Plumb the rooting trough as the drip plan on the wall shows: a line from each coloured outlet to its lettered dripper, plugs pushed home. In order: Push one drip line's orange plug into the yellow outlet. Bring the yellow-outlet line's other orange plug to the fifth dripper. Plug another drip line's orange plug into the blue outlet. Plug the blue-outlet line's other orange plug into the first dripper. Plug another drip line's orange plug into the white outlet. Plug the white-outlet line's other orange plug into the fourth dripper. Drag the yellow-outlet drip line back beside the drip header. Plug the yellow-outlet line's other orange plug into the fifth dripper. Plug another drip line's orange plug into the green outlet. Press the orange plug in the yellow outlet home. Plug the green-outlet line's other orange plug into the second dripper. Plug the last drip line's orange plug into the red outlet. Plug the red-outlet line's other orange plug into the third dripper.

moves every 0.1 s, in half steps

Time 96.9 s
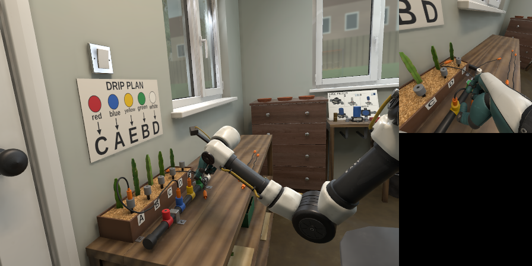C510 R492582459448585507513500599014t518527606i517567608m506544574r490540566l479539560e567584386

R515576531497522478500
R507566514499514486500
R502546502498508492500
R502534498
R500516498500502498500
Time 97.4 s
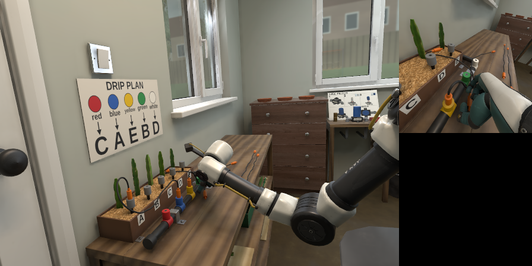C510 R494595462457590510522500597014t518527606i517567608m506544574r490540566l479539560e565584384

hold
hold
hold
hold
hold
hold
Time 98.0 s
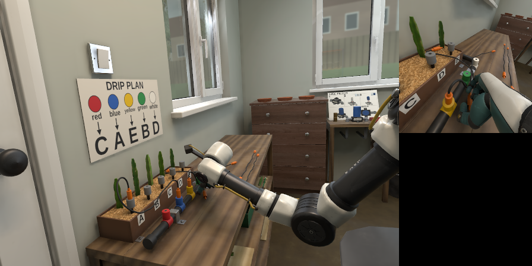C510 R494596462457590510523500597014t518527606i517567608m506544574r490540566l479539560e565584384

R500508500
R498520500
R500528502
R500526500
R502524500
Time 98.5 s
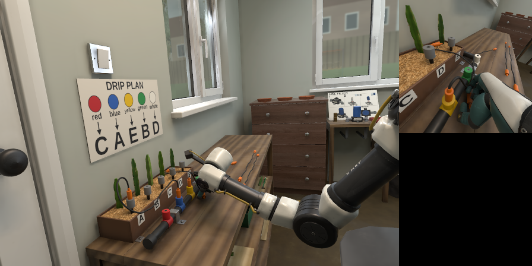C510 R493601463457590510523500597014t518527606i518566607m506544574r490540566l479539560e566585383

R504522496
R512516495500494500500
R522512491498484500500i499502501
R533508489498472498500i499502502
R540504490498464498500
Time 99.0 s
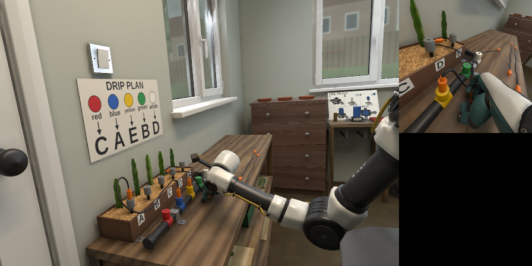C510 R497603461457590506510499599013t518527606i518566607m506544574r490540566l479539560e572587384

R542504490498458500500i499503502
R540502490498458500500
R534500490498454500500i499501501
R529498489498454500500
R518492493498458500500
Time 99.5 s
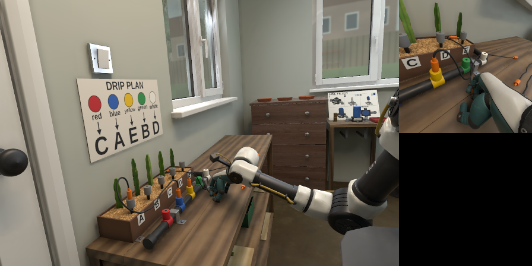C510 R505603460458590491478499598015t518527606i517569609m506544574r490540566l479539560e592587392

R508484496498466502500
R500476500498462502500i500498499
R498470504498454504500
R500474508498446502500
R503484512498444502500
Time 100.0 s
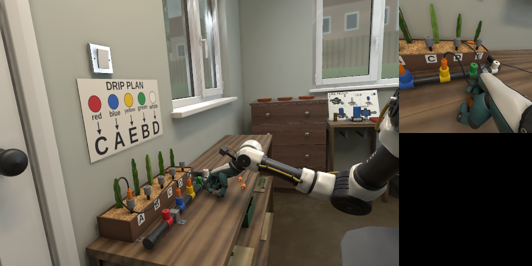C510 R506600460463589476446500584014t518526606i517567608m506544574r490540566l479539560e600579403

R505490512498440502500
R505492512496442504500
R505492512496444504500
R504492510498448504500
R504492508500456504500
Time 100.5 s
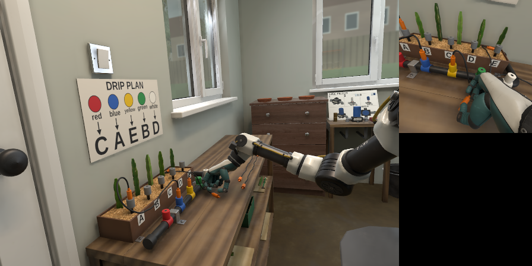C510 R507599463478588458412500547014t518526606i517567608m506544574r490540566l479539560e595569413

R502494504500466502500
R502494500500480502500
R502494498500492500500
hold
hold
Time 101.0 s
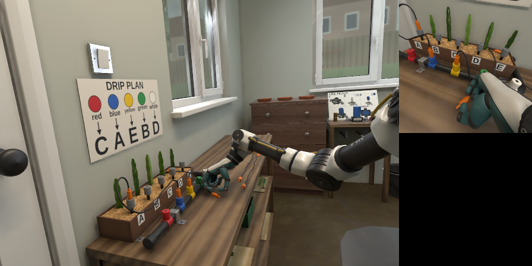C510 R508598463482588455407500536014t518526606i517567608m506544574r490540566l479539560e589565415

hold
R498498498502490500500
R496500498506480500500
R496500498508470498500
R498502498510464498500
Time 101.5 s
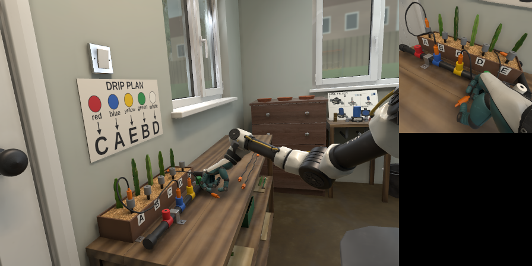C510 R507599463489589456403499523014t518526606i517567608m506544574r490540566l479539560e584564415

R498500498510460498500
R496502496510460498500
R496504496508468498500
R498510494506476498500
R500516494
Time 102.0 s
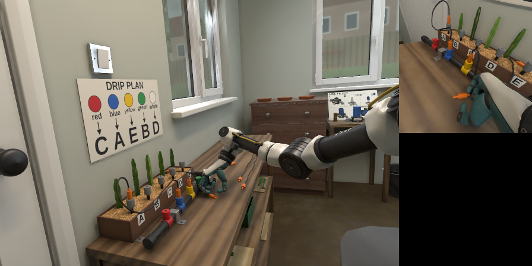C510 R507601464500592460400499497014t518526606i517567608m506544574r490540566l479539560e571555417

R504518494
R506518494i500500501
Rr500500501
hold
Rt500505500i501495500
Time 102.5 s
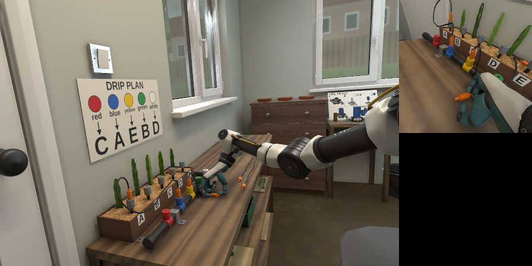C510 R507604463501592461400499496014t518527606i517567608m506544574r490540566l479539560e569555416

hold
Ri500500499
hold
Rt501506497i502490496m500500499r500500498l500501499
R500496496t502516492i504479490m500500497r500500497l501500497
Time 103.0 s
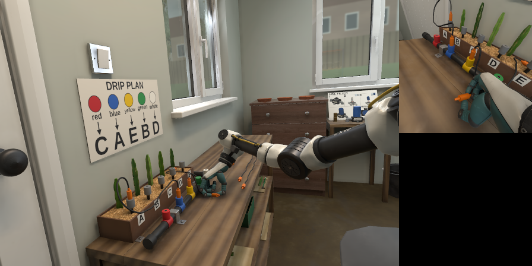C510 R507604463501592461400500496007t518532606i518564607m506544574r490540566l478539559e569555416

Rt502517490i504479488r500500497l501500497
Rt502513494i503486493m500500497r500500497l501501497
Rt502507498i501493499m500500497r500500497l501501497
Rt501505499i501495500m500500497r500500497
Rt501506498i501494499m500500497r500501497l500500498
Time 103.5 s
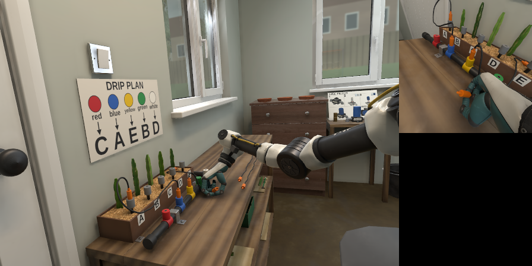C510 R507604463501592461400500496000t518541603i520552604m506544568r490540560l479540554e569555416

Rt501508497i501493498m500500497r500501497l500500498
Rt499501503i499499503m500500507r500500506l500499506
Rt499502503
Rt500503501i500498501
R502496494t500505500i500496499
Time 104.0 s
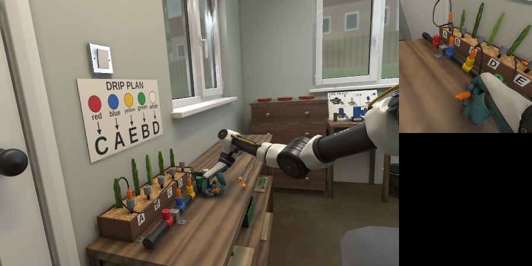C510 R507604463501592461400500496000t517541607i519552608m506544574r490540565l479539560e569555416

hold
Ri501495498
Rt501506499
Rt502507495i502493495m500500499l500500499
R502498496500502500500t503517487i503484487m500500497r500501498l500500498
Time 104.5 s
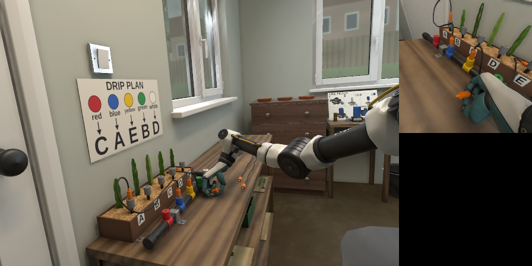C510 R507604463501592461400500496000t517542607i521551608m506544574r490540565l479539559e569555416

R502496496500508500500t505525479i504477479r500500497l501500497
R506492498502520500500t506526478i504476478m500500497r500500497
R508494498502530500500t506524480i505477480m500500497r500500497l501501497
R510494498500540500500t505520484i504480484m500500497r500500497
R506496496498546500500t504517488i503483488m500500497r500500497l500500498
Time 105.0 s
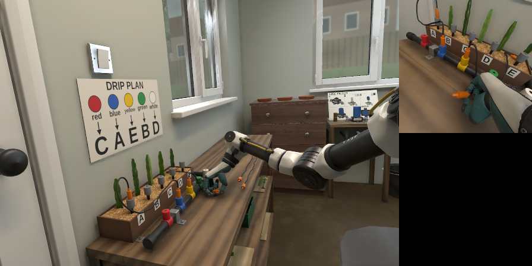C510 R508604464493592462402500517000t516543606i520551608m506544569r490540561l479540555e580563415

R508496498500550500500t504513491i503487491m500500497r500500497l500500498
R508496498500554500500m500500497l500500498
R508496498500554502500m500500497r500501497l500501498
R508496496500554502500t504514490i503486490m500500497l500501498
R508496498500552502500t505517488i504484488
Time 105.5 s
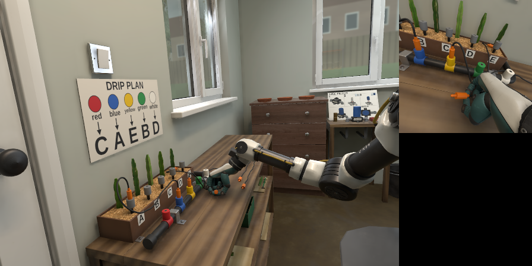C510 R509603464477592469418500557000t516543606i519551608m507544564r490541557l478541552e596571411

R508496498500548500500t504513491i503487491m500501498r499501499l500501499
R504498498500542500500t504514490i503486490r499502499
R504498498500532500500t504513491i503487491l500501499
R502496498500522500500t504514490i503486490
Rt505517488i504484488r500501500
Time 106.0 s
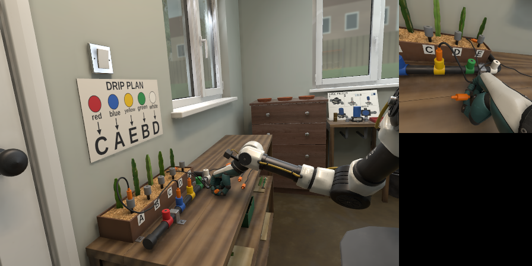C510 R510603464470592476437499577000t516543606i519551608m506545563r490542556l478542551e601576406

Rt505520485i504481485
R502498498t506522483i505479483
Rt507524480i506477480
R500496498t507526478i506476478
hold
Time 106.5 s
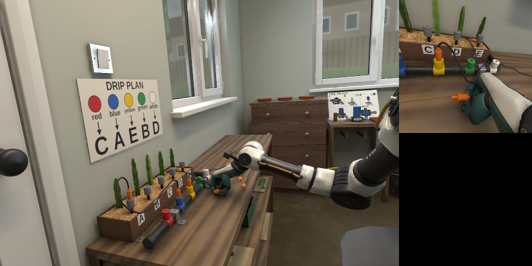C510 R509603464469592476438500578000t516543607i519551608m506545563r490543556l478542551e601576406

hold
hold
hold
hold
hold
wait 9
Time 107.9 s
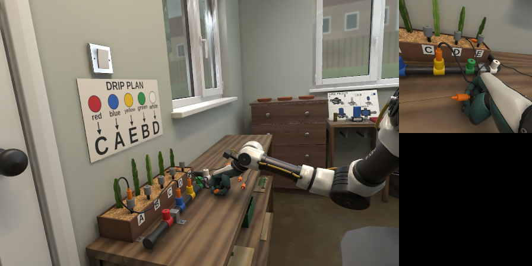C510 R509603464469592476438500578000t516543607i519551608m506545563r490543556l478542551e601576406

hold
hold
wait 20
R502498498t505520484i504482484m500499502r500499501l500499501
Rt503504494i501497494m500499507r500498504l501498505
Rt502488500i499513499m500499507r500498508l501497506
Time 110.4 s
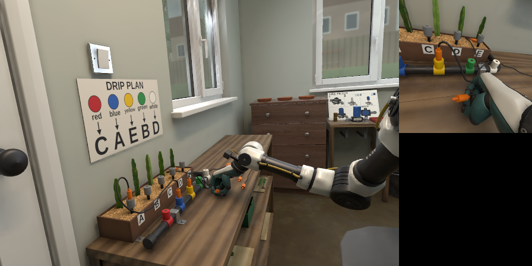C510 R510604464469592476438500578000t516543605i519552606m507544567r490541559l478540554e601576406

Rt501484500i498515500r500499505l501499506
Rm500500502
Rt500493501i499507501m500500505r500500502l500500502
Ri499504501l500500502
Rr500500502
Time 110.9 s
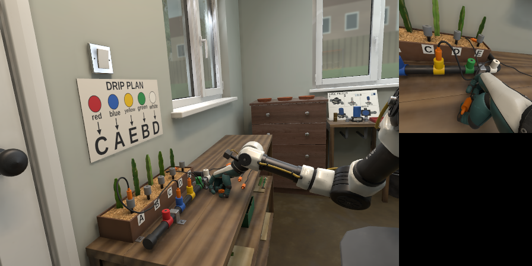C510 R510604464469592476438500578014t517527607i517568608m507544574r490541564l478539559e601576406

Rr500500502
hold
hold
Ri500499500
R500496498
hold
